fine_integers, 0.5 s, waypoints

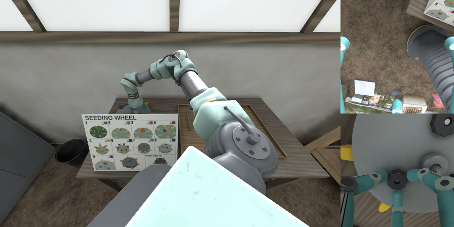R 573 -330 893, 0 -1 -100, 71 -70 0, 34, tips 0 -25 146, 22 13 147, -21 13 147. L 496 190 1209, 0 0 -100, 0 -100 0, 142, tips 0 82 147, 71 -41 147, -71 -41 147. Base. Head -50 46. Camera 79 -62 1445, 44 -53 -72, -77 -64 0
57299,-32988,89285,28914,12159,-30,3393,0,-2490,14650,2185,1271,14700,-2132,1253,14672,49642,18986,120878,-31415,1,19,14210,0,8200,14657,7108,-4106,14653,-7109,-4104,14653,0,0,0,-8727,8020

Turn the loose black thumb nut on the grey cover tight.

57266,-33030,89022,28445,13266,-43,1197,0,-1642,14400,1200,650,14317,-1102,705,14322,49642,18985,120880,-31417,2,11,14210,0,8201,14657,7109,-4106,14653,-7109,-4104,14653,5,3,1,-8725,8019
